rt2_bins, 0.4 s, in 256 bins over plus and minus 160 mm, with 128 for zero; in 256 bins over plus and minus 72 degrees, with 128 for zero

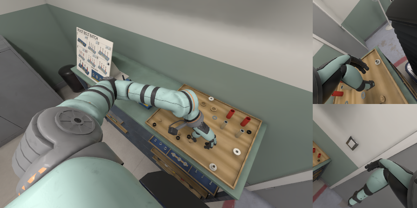R 406 -352 507, 0 0 -100, 100 0 0, 81, tips 13 -10 103, 18 89 104, 3 90 105. L 338 66 101, 0 1 -100, -23 97 1, 30, tips 13 -18 104, 20 -60 105, 5 -60 105. Base. Head 40 47. Camera 99 51 581, 45 44 -77, 64 -76 -6

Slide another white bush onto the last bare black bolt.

0 128 127 128 128 128 128 0 128 128 128 128 128 128 128 128 128 117 70 104 128 128 118 160 128 128 128 128 128 128 128 128 128 128 128 128 128 128
